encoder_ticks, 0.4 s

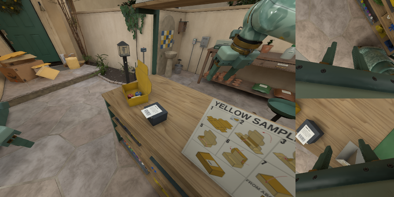R joints 122 51 -88 90 134 -117 77, 562 -297 334, 30 2 -95, 6 -100 -1, 66. L joints 113 103 -99 123 116 -98 42, 371 475 150, 23 -2 -97, -14 -99 -1, 39. Torso joints 284. Base. Head 0 37. Camera 175 1 514, 80 0 -60, 0 -100 0
3440,2625,1049,3077,3573,713,2920,66,3334,3215,917,3445,3367,935,2530,39,284,0,0,2048,2049,2471

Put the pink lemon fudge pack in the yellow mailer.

3440,2625,1049,3077,3573,713,2920,66,3334,3215,917,3445,3367,935,2530,39,284,-72,-67,2045,2049,2471
